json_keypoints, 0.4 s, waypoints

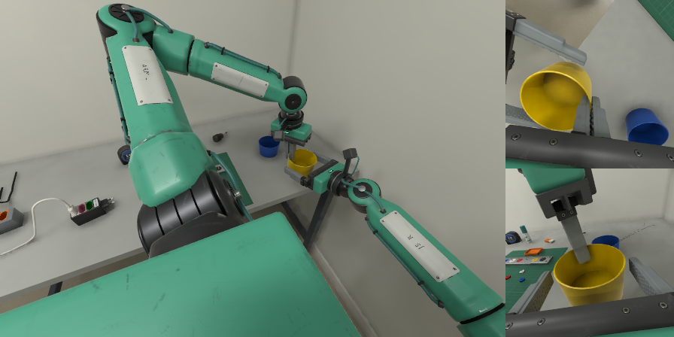R 417 457 116, -21 96 -18, 98 22 1, 110. L 397 498 124, 13 -1 -99, -49 87 -7, 2. Camera 86 81 535, 28 67 -68, 92 -39 0
{"right": {"points": [442.1, 341.6, 137.2, 353.1, 442.8, 115.4, 480.0, 471.0, 116.1]}, "left": {"points": [381.4, 498.9, 243.1, 391.1, 507.8, 123.3, 402.1, 488.5, 124.8]}}

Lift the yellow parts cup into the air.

{"right": {"points": [439.1, 352.9, 138.1, 350.5, 454.3, 116.2, 477.4, 482.2, 117.0]}, "left": {"points": [381.6, 498.5, 243.3, 391.7, 506.5, 123.6, 401.8, 488.9, 125.0]}}
